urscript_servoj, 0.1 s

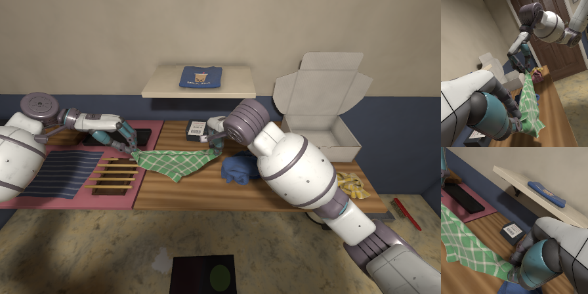R joints 55 23 -42 119 24 -89 38, 664 17 1029, 10 10 -99, 95 29 12, 0, tips 20 48 154, 31 62 155, 5 61 155. L joints 46 49 -16 91 107 -80 -56, 664 315 1032, 1 -39 -92, -27 89 -37, 0, tips 23 -52 153, 30 -71 154, 6 -61 155. Torso joints 524. Base. Head 0 43. Camera 165 0 1504, 73 0 -68, 0 -100 0
servoj([0.9547, 0.4043, -0.7290, 2.0686, 0.4269, -1.5454, 0.6652]) # right
rq_move(255) # right
set_thumb([0.020, 0.048, 0.154]) # right
set_index([0.031, 0.062, 0.155]) # right
set_middle([0.005, 0.061, 0.155]) # right
servoj([0.8043, 0.8572, -0.2748, 1.5929, 1.8645, -1.4040, -0.9783]) # left
rq_move(255) # left
set_thumb([0.023, -0.052, 0.153]) # left
set_index([0.030, -0.071, 0.154]) # left
set_middle([0.006, -0.061, 0.155]) # left
set_torso([0.524])
set_base([0.000, 0.000, 0.0000])
set_head([-0.0008, 0.7521])

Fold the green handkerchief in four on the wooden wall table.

servoj([0.9097, 0.4101, -0.7600, 2.1049, 0.3825, -1.5372, 0.6924]) # right
set_thumb([0.022, 0.064, 0.148]) # right
set_index([0.029, 0.051, 0.150]) # right
set_middle([0.007, 0.056, 0.152]) # right
servoj([0.7199, 0.8824, -0.2418, 1.6281, 1.8804, -1.3834, -1.0096]) # left
set_thumb([0.023, -0.066, 0.148]) # left
set_index([0.030, -0.063, 0.151]) # left
set_middle([0.007, -0.056, 0.152]) # left
set_base([0.000, 0.000, -0.0001])
set_head([-0.0031, 0.7521])
